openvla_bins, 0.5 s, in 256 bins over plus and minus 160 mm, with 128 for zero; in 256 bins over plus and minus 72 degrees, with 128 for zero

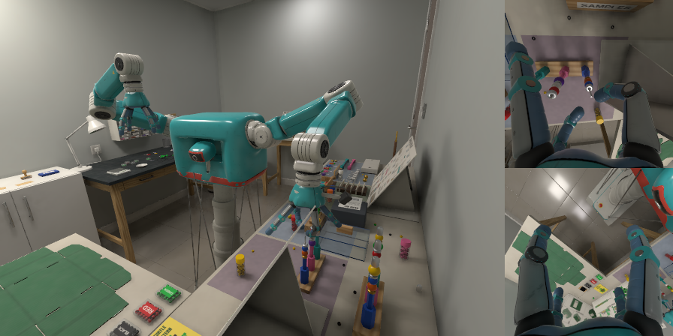R -400 -140 853, 5 95 30, 84 12 -52, 126, tips 0 -73 123, 72 0 123, 0 72 123, -72 0 123. L 132 162 596, -1 98 21, 25 20 -95, 24, tips 0 19 111, 95 0 110, 0 -19 111, -96 0 109. Base. Camera 496, -5 -95 -29

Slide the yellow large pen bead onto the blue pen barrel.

128 128 128 128 128 128 255 128 128 128 128 128 128 128 128 128 128 128 128 124 107 165 128 129 128 49 128 128 128 128 128 127 128 128 128 128 128 128 128 128 128
